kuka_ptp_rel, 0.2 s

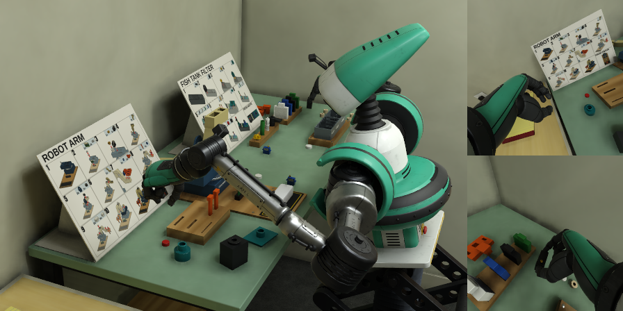R joints 76 81 -51 39 77 -48 43, 493 -834 75, 43 9 -90, 23 -97 1, 22, tips 16 21 124, 15 73 125, 6 44 64, -10 41 57, -21 40 52. L joints 111 108 -68 118 105 -66 16, 449 410 236, 17 -26 -95, -99 -1 -17, 13, tips 15 -33 124, 24 -60 126, 6 -61 125, -10 -40 66, -22 -39 59. Torso joints 145. Base. Camera -185 1503 910, 36 -84 -41, -92 -40 2

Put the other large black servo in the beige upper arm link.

R: PTP_REL {A1 -0.79, A2 6.28, A3 1.48, A4 6.27, A5 3.09, A6 -1.74, A7 1.35}
R: GRIP(7.4)
L: PTP_REL {A1 -0.04, A2 -0.11, A3 0.00, A4 -0.05, A5 -0.07, A6 0.00, A7 0.06}
